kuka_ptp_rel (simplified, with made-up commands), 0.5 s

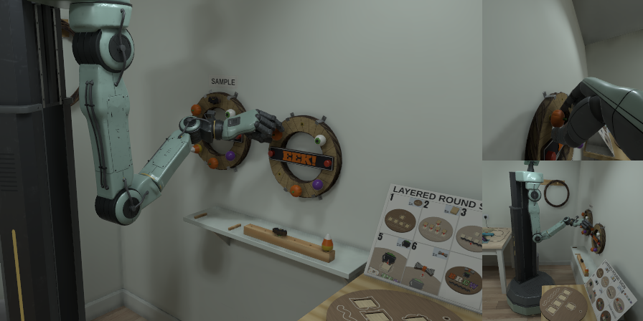R joints -59 -2 128 -71 -64 89, 502 321 329, 80 39 -45, 60 -48 64, 26, tips 19 26 149, 20 87 150, 8 53 84, -14 50 75. Torso joints 553. Camera 500 -1134 566, -7 97 -22, 100 7 1

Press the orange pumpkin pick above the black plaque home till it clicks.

PTP_REL {A1 -3.67, A2 -4.58, A3 2.21, A4 -3.53, A5 -2.21, A6 3.44}
GRIP(26.0)
SET_thumb({thumb_x -0.2, thumb_y -1.5, thumb_z 0.0})
SET_middle({middle_x 0.0, middle_y -0.8, middle_z 2.6})
SET_ring({ring_x 0.0, ring_y -0.6, ring_z 3.2})
